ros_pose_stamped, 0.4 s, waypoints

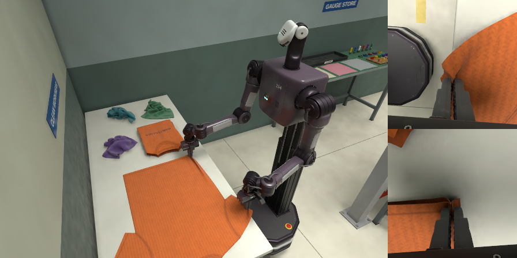R 500 -266 824, 0 0 -100, -100 1 0, 4. L 383 234 832, 0 0 -100, 100 -1 0, 3. Base. Camera 911 842 1921, -30 -74 -60, -92 39 -3
right_pose: {position: {x: 0.4996, y: -0.2663, z: 0.8239}, orientation: {x: 0.705, y: -0.709, z: 0.001, w: 0.001}}
right_gripper: {position: 0.0038}
left_pose: {position: {x: 0.3831, y: 0.2340, z: 0.8320}, orientation: {x: -0.711, y: -0.703, z: 0.000, w: 0.000}}
left_gripper: {position: 0.0032}
base: {forward: 0.0000, left: 0.0000, turn_left: 0.000}

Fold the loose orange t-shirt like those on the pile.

right_pose: {position: {x: 0.4470, y: -0.2654, z: 0.8242}, orientation: {x: 0.705, y: -0.709, z: -0.004, w: 0.002}}
right_gripper: {position: 0.0000}
left_pose: {position: {x: 0.3316, y: 0.2348, z: 0.8403}, orientation: {x: -0.711, y: -0.703, z: 0.002, w: 0.003}}
left_gripper: {position: 0.0000}
